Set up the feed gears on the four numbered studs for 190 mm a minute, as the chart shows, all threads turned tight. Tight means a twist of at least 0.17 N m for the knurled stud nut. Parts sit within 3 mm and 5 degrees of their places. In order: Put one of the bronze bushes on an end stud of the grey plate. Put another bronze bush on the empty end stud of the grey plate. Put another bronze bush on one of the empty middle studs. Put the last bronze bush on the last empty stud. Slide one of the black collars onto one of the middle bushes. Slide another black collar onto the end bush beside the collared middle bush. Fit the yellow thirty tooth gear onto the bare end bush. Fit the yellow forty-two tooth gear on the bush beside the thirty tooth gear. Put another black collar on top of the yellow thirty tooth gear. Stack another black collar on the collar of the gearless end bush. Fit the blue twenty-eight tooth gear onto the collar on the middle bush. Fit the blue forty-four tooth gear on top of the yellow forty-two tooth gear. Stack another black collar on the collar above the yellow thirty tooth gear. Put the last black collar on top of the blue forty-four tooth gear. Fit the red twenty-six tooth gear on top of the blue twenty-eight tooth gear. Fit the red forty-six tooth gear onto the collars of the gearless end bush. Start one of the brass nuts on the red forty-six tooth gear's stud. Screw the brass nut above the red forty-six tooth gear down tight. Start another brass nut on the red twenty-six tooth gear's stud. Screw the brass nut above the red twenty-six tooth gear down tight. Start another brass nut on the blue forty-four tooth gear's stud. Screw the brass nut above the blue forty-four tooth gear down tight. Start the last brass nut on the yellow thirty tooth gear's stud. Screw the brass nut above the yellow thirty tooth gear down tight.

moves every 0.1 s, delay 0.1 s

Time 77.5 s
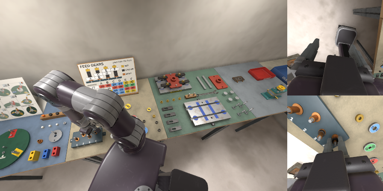C554 R418692312500600500528500596020e434568305 L379649196501600500531500595094e423537195 E428554

hold
hold
hold
hold
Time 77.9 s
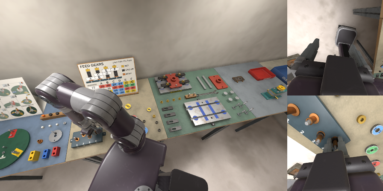C554 R418695312500600500528500596020e432570306 L380649196501600500531500595094e423537195 E428554

hold
hold
R501500500500500500510
R501500500500500500509
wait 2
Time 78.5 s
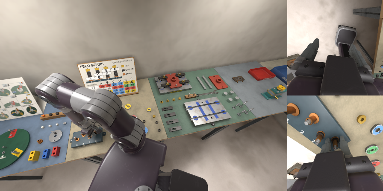C554 R418695312500600500528500596029e432570306 L380649196501600500531500595094e423537195 E428554

R500486500
R500464500
R508457508
R523470522
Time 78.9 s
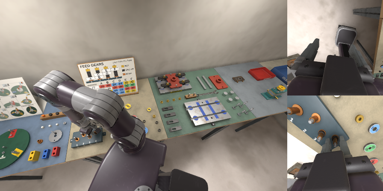C554 R418689312500600500528500596029e436565304 L380649196501600500531500595094e424537195 E428554

R535486533500499500503
R541496537
R543500537500500499504
R544502536500500499500
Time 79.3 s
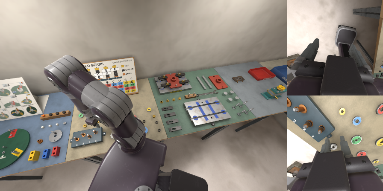C554 R430681323499600500528500596032e447557311 L379649196501600500531499595094e423537195 E428554

R546503534501499499503
R548504531
R549505529501499499504
R550506528
